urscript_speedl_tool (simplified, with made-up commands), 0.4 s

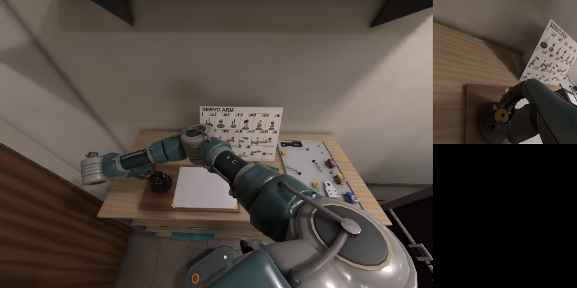R -309 577 309, -1 100 1, 59 0 81, 23, tips 13 28 124, 24 65 126, 5 66 127, -10 43 56, -22 42 51. Base. Head -29 50. Camera 702, 0 77 64, 100 0 0

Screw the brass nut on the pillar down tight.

speedl(in_tool([-0.003, 0.001, 0.006, 0.01, -0.01, -1.45]), a=5)
rq_move(174)
set_thumb([0.002, -0.005, 0.000])
set_index([0.000, 0.008, 0.000])
set_middle([0.003, 0.006, -0.003])
set_ring([0.002, -0.007, 0.017])
set_little([0.000, -0.005, 0.010])
set_base([0.000, 0.000, 0.000])
set_head([0.00, 0.00])
